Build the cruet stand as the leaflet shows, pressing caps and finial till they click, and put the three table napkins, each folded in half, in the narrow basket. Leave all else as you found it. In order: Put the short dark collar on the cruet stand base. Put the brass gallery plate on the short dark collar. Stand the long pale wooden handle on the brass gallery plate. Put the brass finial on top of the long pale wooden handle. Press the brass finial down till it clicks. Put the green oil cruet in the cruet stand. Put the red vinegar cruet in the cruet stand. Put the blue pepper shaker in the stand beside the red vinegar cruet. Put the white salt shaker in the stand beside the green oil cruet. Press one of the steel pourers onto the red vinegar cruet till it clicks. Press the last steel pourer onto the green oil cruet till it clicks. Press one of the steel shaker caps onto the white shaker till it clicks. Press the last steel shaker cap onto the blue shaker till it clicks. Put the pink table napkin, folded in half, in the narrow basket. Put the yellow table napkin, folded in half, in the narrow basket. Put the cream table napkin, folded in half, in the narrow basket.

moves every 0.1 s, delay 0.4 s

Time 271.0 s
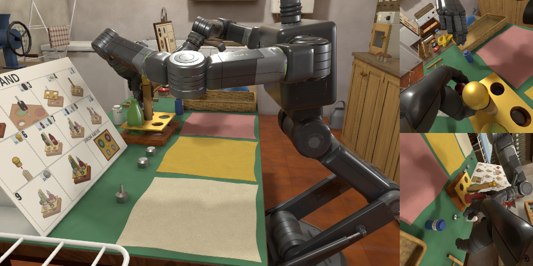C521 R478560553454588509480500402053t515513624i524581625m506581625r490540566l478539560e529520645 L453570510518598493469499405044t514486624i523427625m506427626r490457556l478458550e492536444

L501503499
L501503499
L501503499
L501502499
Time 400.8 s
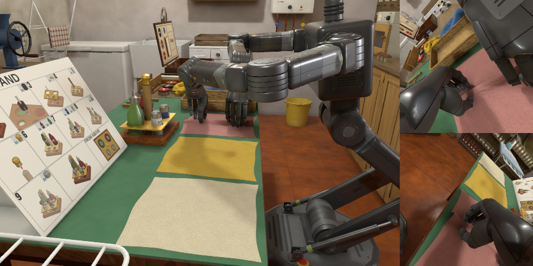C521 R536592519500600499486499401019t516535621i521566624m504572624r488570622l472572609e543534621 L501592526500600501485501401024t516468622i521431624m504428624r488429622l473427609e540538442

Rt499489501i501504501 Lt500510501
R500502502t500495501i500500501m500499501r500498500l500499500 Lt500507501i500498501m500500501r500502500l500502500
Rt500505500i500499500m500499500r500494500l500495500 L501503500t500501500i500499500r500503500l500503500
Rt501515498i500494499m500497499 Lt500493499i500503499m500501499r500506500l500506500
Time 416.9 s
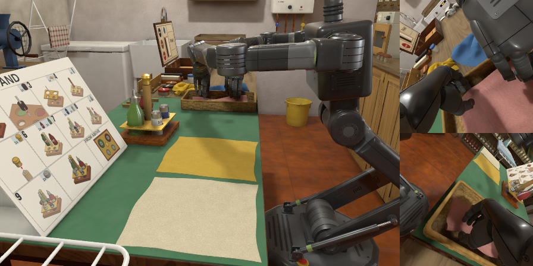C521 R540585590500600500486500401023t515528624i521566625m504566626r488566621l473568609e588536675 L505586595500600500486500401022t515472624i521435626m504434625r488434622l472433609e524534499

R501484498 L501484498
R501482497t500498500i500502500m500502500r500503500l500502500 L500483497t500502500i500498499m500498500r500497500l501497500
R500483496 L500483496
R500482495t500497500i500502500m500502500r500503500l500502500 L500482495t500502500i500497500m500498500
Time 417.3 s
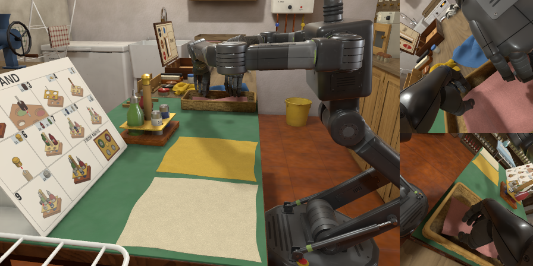C521 R540583590500600500486500401023t515528624i521566625m504566626r488566621l473568609e588536675 L505583595500600500486500401023t515472624i521435626m504434625r488434622l472433609e524533499

R500482494t500497500i500503500m500503500r500503500l500503500 L500482495t500503500i500497500m500497500r500498500l500497500
R500483493 L500482494i500497500r500498500
R500483494t500496500i500504500m500504500r500503500l500504500 L500483493t500504500i500496500m500496500r500496500l500496500
R499483494t500497500i500502500m500502500 L500482494m500498500r500497500
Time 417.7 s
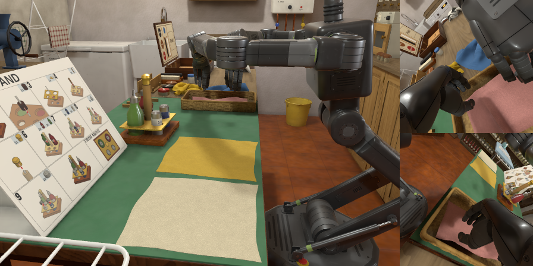C521 R540576590500600500486500401026t515527624i521567625m504567626r488568621l473570609e587532675 L505576594500600500486500401026t515474624i521433625m504433625r488432622l473430609e524529498

R500484494t500496500i500503500m500503500r500503500l500504500 L500484494t500504500i500497500m500497500r500496500l500496500
R500486495l500502500 L501486495i500498500r500498500e500491498
R500489496i500503500m500503500r500503500l500502500 L501489496i500498500m500498500r500498500e501492497
R500493497 L500492497l500499500
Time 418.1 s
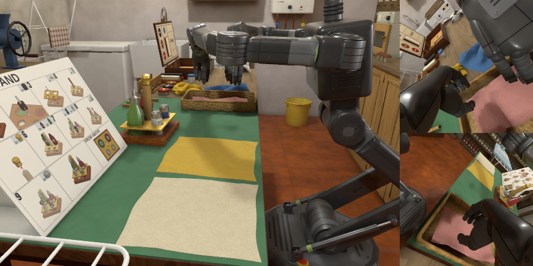C521 R539568587500600500486500401033t515523624i521571625m504571626r488571622l473573609e585530674 L504568592500600500486500401033t515477624i521429625m504429625r488429622l473427609e524525496

R501496498i500501500r500501500 Lm500499500
hold
L501499499
hold
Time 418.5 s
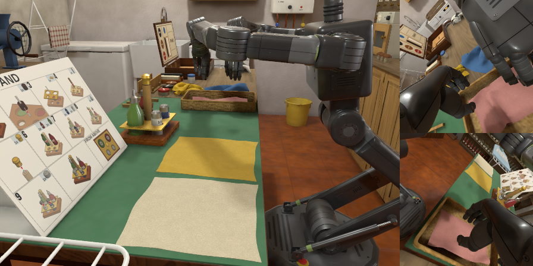C521 R539563586500600500486500401039t515520624i521574625m504574626r488575622l473576609e583528673 L504563591500600500486500401038t514480624i521427625m504426625r488426622l473424609e524522494

hold
hold
R501499498 L501499497
R501499497
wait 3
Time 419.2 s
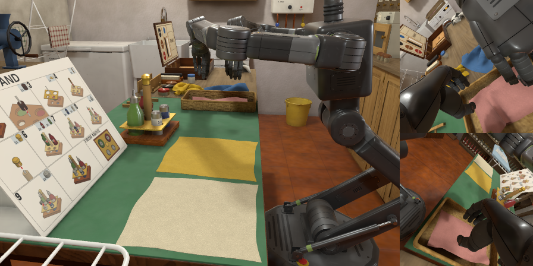C521 R539563585500600500486500401040t515520624i521575625m504575626r488575622l473577609e583528673 L504563590500600500486500401039t514480624i521426625m504426625r488425622l473423609e524521494

R501501498 L501501497500500501500i500501500m500501500r500501500l500501500
R501504497 L501503495501500502500t501497500i500502500m500503500r500503500l500502500
R501509495 L500508492501500504500t501496500m500501500l500503500
R500513494 L500511490501500505500t501488498i500505499m500503499r500505500l500505500
R501516494 L500514488501500506500t500497500i500504500m500504500
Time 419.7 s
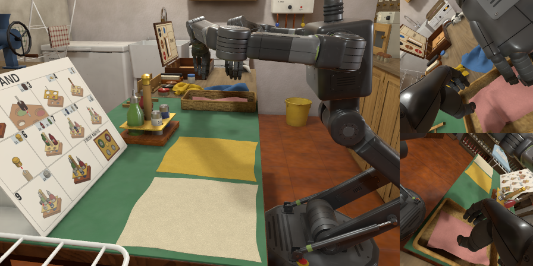C521 R539563585500600500486500401040t515520624i521575625m504575626r488575622l473577609e582528672 L504563590500600500486500401039t514480624i521426625m504426625r488425622l473423609e524522494

R501517494e497504498 L500515487502500507500t500497500i500502500m500502500r500505500l500505500
R501517493 L500516487502500507500t501491498i500505499m500504499r500504500l500504500
R501517494 L500516487501500507500t500498500i500503500m500503500r500504500l500504500
R501518495 L500517488501500506500t499499501i500503501m500504501r500505500l500505500
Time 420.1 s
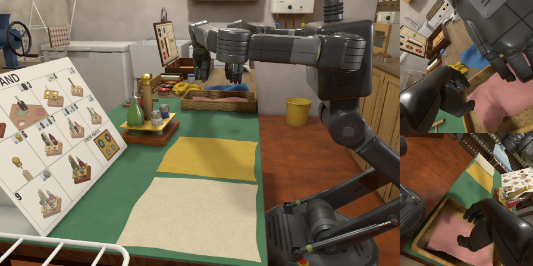C521 R539568583500600500486500401040t515520624i521575625m504575626r488575622l473577609e581529672 L504567587494600501486500401028t515473623i521430625m504429625r488430622l472428609e524523490

R501518495 L500518490501500506500t499501502i500502501m500503501l500505500e501504488
R501519495 L500518490501500505500i500504500m500505500r500503500
R501518496 L500518491501500504500t500497499i500503499m500502499
R501516497 L500519493t501488496i500507498m500504498
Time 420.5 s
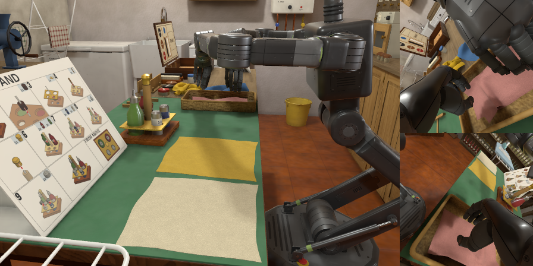C521 R539576581500600500486500401040t515520624i521575625m504575626r488575622l473577609e580532671 L503575582483599503486500401020t516468623i521434625m504433625r488435622l472433609e524526482

R501514498 L500518496500500501500t500497499i500501500m500501500
R501511498 L499512498t501491497i500504499m500503499
R501506499 L500507498t502485495i500507498m500504499
R501502499 L501503498t502480492i500510496m500505498
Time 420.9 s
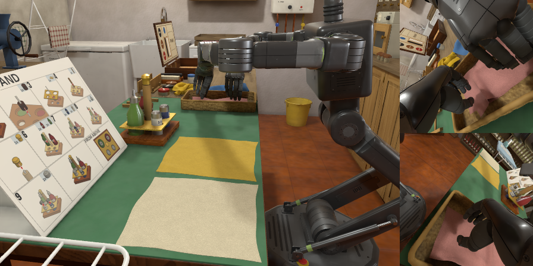C521 R539584580500600500486500401040t515520624i521575625m504575626r488575622l473577609e579536670 L503583578477597504486501401015t515467624i521438625m504437625r488438622l472437609e525528477

Lt501487495i500507498
Lt499514505i500496502m500497502
Lt499516505
R500500499 L500499500
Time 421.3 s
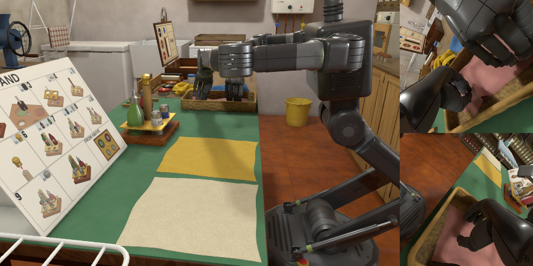C521 R539589579500600500486500401040t515520624i521575625m504575626r488575622l473577609e579538670 L502589577476597504486500401000t517454620i521444623m504441623r488438622l472437609e525532477

R500501499 L499501500
R501503500 L499503500
R501502500 L500503499
R501501499
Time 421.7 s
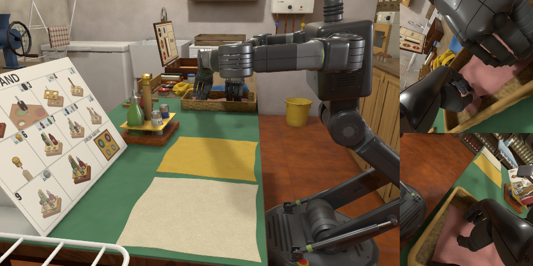C521 R539589579500600500486500401040t515520624i521575625m504575626r488575622l473577609e579538670 L502589577476597504486500401009t515464624i521440625m504440625r488438622l472437609e525532477

L500501499i500499500
R501501499 L500501499
hold
hold
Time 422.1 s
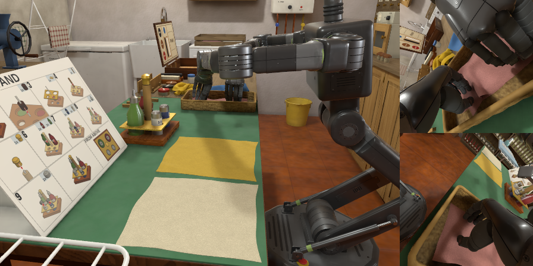C521 R539590579500600500486500401040t515520624i521575625m504575626r488575622l473577609e579539670 L502590578476597504486500401013t515467624i521440625m504439625r488438622l472437609e525533477

Rt501499500
L500501499i500498501
L499501499
R501500500 L497501500
L496500500
Ri500500501 L496500500
L497500501
R501500499 L497500501
L496500501
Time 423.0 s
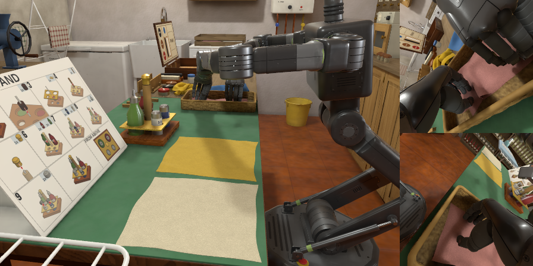C521 R539590579500600500486500401040t515519624i521574625m504574625r488575622l473577609e579539670 L501590578476597504486501401013t515467624i521440625m504439625r488438622l472437609e525533477

Ri500500499 L496499501i501497500
L497499501
L497499501
Ri501501500 L497499501i500498501
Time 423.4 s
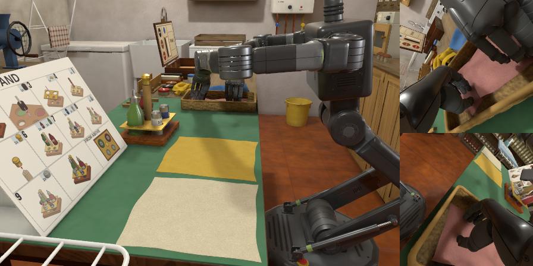C521 R539590579500600500486499401040t515519624i521574626m504575625r488575622l473577609e579539670 L499590578476597504486501401013t515467624i521440625m504439625r488438622l472437609e525533478

Ri500501500 L497499501i500499501
L498500500
Rt499501500 L499500499
Li499500500
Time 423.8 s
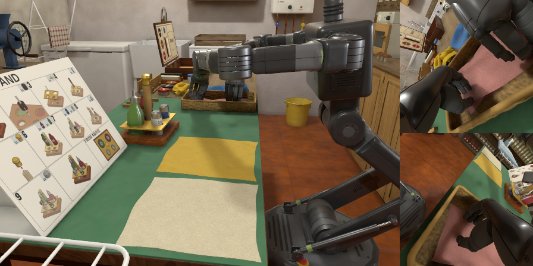C521 R539590579500600500486500401040t515519624i521574625m504574625r488575622l473577609e579539670 L498590579476597504486500401014t515467624i522438625m504439625r488438622l472437609e525534479

hold
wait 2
R501495499t501500501 L500495499
R501490499 L501490499
R500481499t501499500 L502481499i500501500
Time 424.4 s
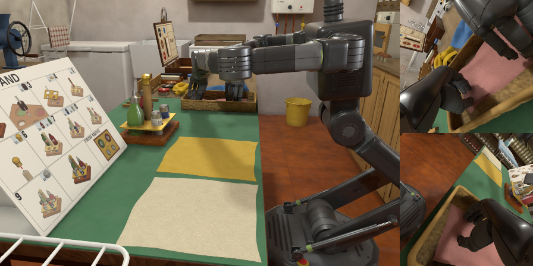C521 R539590579500600500486500401040t514520624i521575625m504574625r488575622l473577609e579539670 L497590579476597504486500401014t515467624i521439626m504439625r488438622l472437609e525534480

R501475497 L503476497t500502500i500499500m500498500r500498500l500498500
R501473490 L504474492500501498500
R500475482 L504475487499500495500t500503500i500497500m500497500r500497500l500497500
R500478473 L503479480499500493500t500503500i500496500m500497500r500497500l500496500
R500482469501501499500e474488481 L503482475499500492500i500497500e503492484
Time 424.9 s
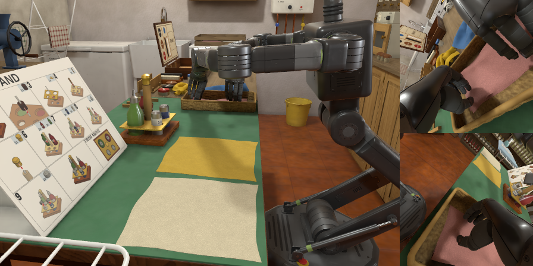C521 R539587579500600500486500401040t515520625i521575625m504575626r488575622l473577609e579537670 L497587579476597504486500401014t515467624i521438626m504439625r488438622l472437609e524532480

R500483467e473487479 L503484473498500491500t500505500i500495500m500495500r500495500l500495500
R501484466e474489478 L504484473498500491500t500503500i500498500m500497500r500498500l500498500
R501487466e475492477 L504487473498500492500t500506500i500494500m500494500r500494500l500494500
R500489466t500499500m500501500r500501500l500501500e476492474 L503487473499500493500t500502500i500498500m500498500r500498500l500498500
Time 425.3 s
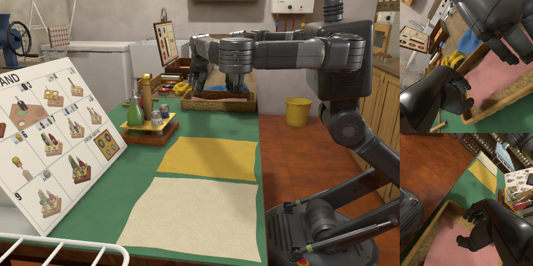C521 R539576572500600500486500401041t515519624i521575625m504575626r488575622l473577609e573533666 L498576574482598503486500401019t515470624i521436626m504436625r488435622l472434609e525528475

R499494465e476494471 L501491471499500495500t500505500i500495500m500495500r500495500l500495500
R499499465t500498500i500502501m500502500r500502500l500502500e478497471 L500496468499500497500t500502500i500498500m500498500r500498500l500498500
R499501465e479498469 L498499467t500504500i500496500m500496500r500496500l500496500
R499500464t500498500i500502500m500502500r500502500l500502500 L498500466i500498500m500498500r500498500
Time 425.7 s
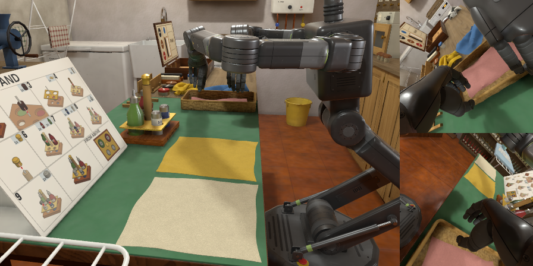C521 R539569558501600501485501401041t515519624i521575625m504575626r488575622l473577609e561528656 L500570562495600501486500401028t515475624i521431626m504431625r488431622l472429609e527526468

R499501465 L499501467t500504500i500497500m500497500r500497500l501497500
R499501464t500498500i500502500r500502500l500502500 L499501466
R499501465m500501500 L498502467t501503500i500497500m500497500r500497500l500497500
R499501465t500498500i500502500m500502500r500502500l500502500 L498501467e512501480
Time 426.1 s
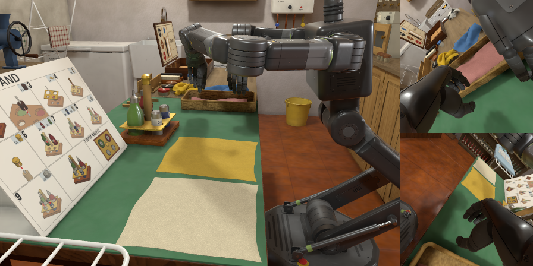C521 R539568543501600501485501401044t515517624i521577626m504576626r488577622l473578609e552526643 L500568549500600500486500401036t515478624i521427626m504427625r488427622l472425609e531526458

R498501465 L498501467t500503500i500497500m500497500r500497500l500497500e513499480
R499501466t500498500i500501500l500502500 L499500468
R499501469t500499500i500501500r500501500 L499500471t500503500i500498500m500498500r500497500l500498500
R499500473t500499500m500501500e495497473 L499500474i500498500m500498500l500498500
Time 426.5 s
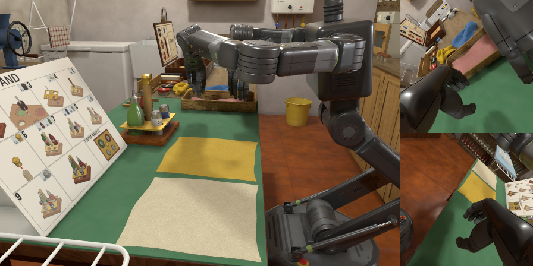C521 R538569527501600501485501401048t515516624i521578626m504578626r488579622l472580609e545526628 L499569534500600500486500401043t515482624i521424626m504424625r488424622l473422609e536528447

R500500480 L499501481
R500500488 L500500489
R501499495 L501499496
hold
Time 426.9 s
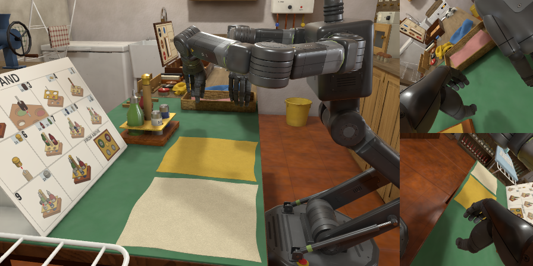C521 R537570512501600501485501401051t515514624i521580626m504580626r488580622l472582609e541526613 L498569520499600500486500401049t515485624i521421626m504421625r487421622l472419609e542529439

hold
hold
hold
hold
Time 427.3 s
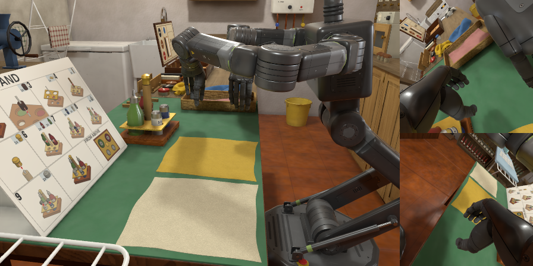C521 R537570505501600501485501401052t515514624i521580626m504580626r487580622l472583609e540525607 L498570513500600500486500401052t515486624i521420626m504420625r487419622l472417609e545529436

R501499502 L501498502
R501499503
L501499502
hold
L501499501
hold
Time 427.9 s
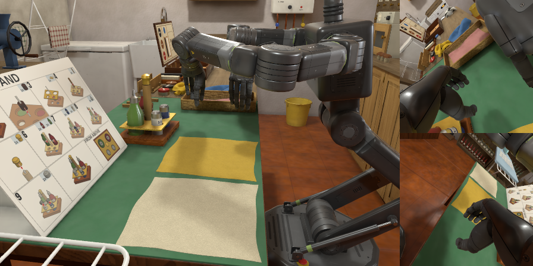C521 R537570505501600501485501401052t515514624i521580626m504580626r487580622l472583609e540525607 L498570514500600500486500401052t515486624i521420626m504420625r487419622l472417609e544529436

B500503500
B500511500
B500521500
B500532500
B500542500
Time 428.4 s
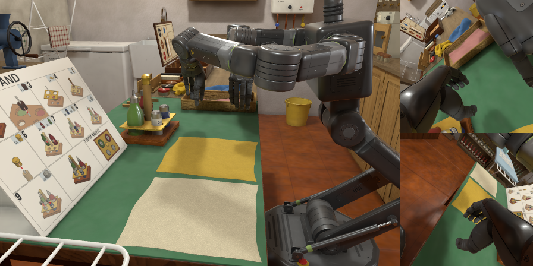C521 R537570506501600501485501401052t515514624i521580626m504580626r487580622l472583609e540525608 L498570514500600500486500401052t515486624i521420626m504420625r487419622l472417609e544529436

B500550499
B500554499
B500554500
B500553500
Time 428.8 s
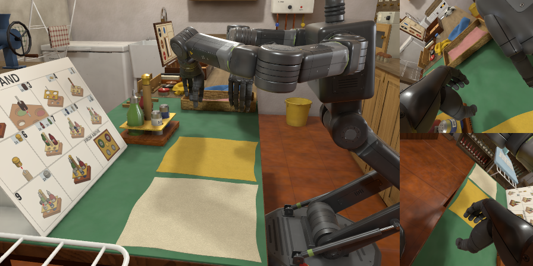C521 R536570498501600500485500401052t515514624i521580626m504580626r487580622l472583609e539525599 L497570506500600499486499401052t515486624i521420626m504420625r487419622l472417609e543529427

R501498503 B500551500
B500545500
B500537500
B500527500
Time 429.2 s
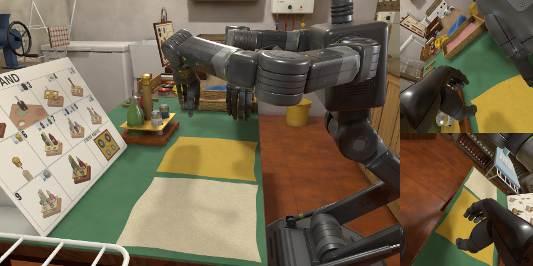C521 R532571474501600501485501401052t515514624i521580626m504580626r487580622l472583609e536525576 L493570482500600500486500401052t515486624i521420626m504420625r487419622l472417609e540529405

B500516500
hold
hold
hold
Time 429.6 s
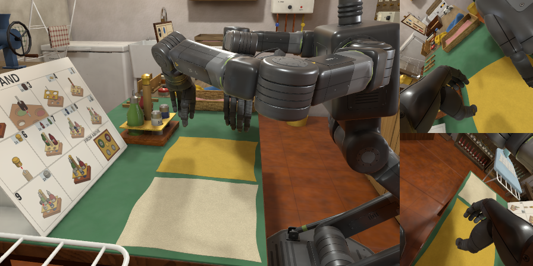C521 R529570454501600501485501401052t515514624i521580626m504580626r487580622l472583609e533525557 L490570462500600500486500401052t515486624i521420626m504420625r487419622l472417609e537529385

hold
hold
hold
hold
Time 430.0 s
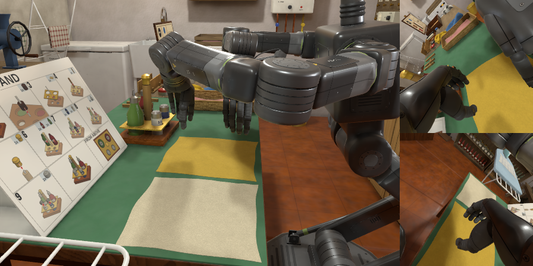C521 R529570451501600500485501401052t515514624i521580626m504580626r487580622l472583609e532525553 L490570460500600500485500401052t515486624i521420626m504420625r487419622l472417609e536529381

hold
R501501501 L500501501
R501505501 L499505501500501500500
R502510501500501500500 L498510502
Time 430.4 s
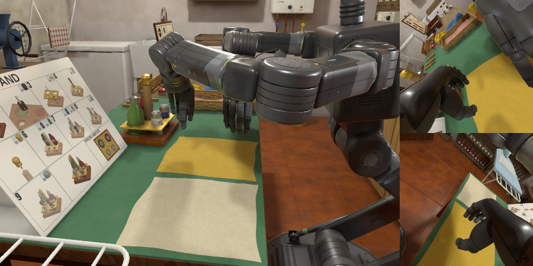C521 R529570451501600501485501401052t515514624i521580626m504580626r487580622l472583609e532525553 L490570459500600500485500401052t515486624i521420626m504420625r487419622l472417609e536529381

R502514502500502500500 L497514503500502500500
R502517502499502501500 L496518503500503500500
R502519503499502501500 L496519503
R502520502 L496520503500502500500
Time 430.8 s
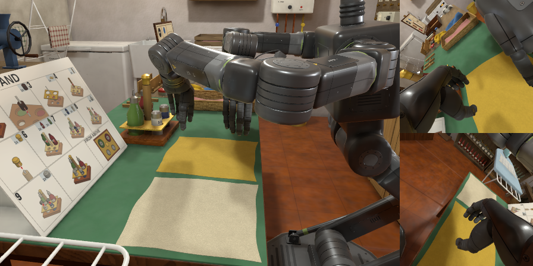C521 R529572451501600501485501401052t515514624i521580626m504580626r487580622l472583609e532525553 L489571459500600500485500401052t515486624i521420626m504420625r487419622l472417609e536530381

R501520502500501500500 L497520502
R501518501500501500500 L498519502
R501515501 L499516501
R501511501 L499511501
